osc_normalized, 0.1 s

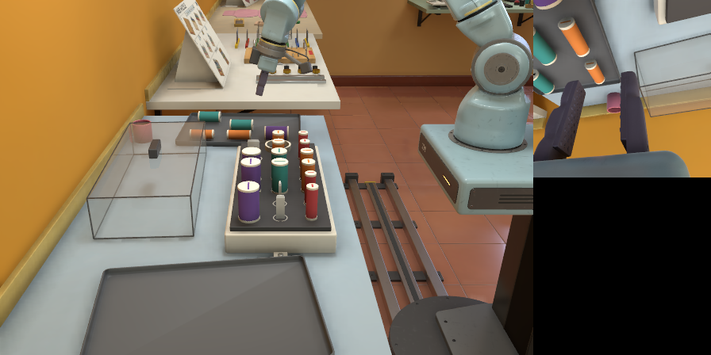R 576 -113 165, 27 0 -96, 1 100 1, 34. Base. Camera 546 1113 514, 1 -90 -43, -100 -1 0

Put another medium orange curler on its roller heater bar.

[0.028, -0.096, -0.112, -0.001, -0.109, -0.012, 0.07, 0.000, 0.000, 0.000]
